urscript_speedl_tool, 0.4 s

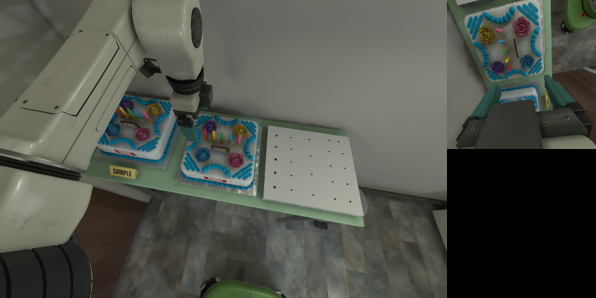R -71 349 254, 0 100 0, -18 0 -98, 94. Base. Head 10 64. Camera 579, 0 90 44, 100 0 0

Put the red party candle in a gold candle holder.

halt
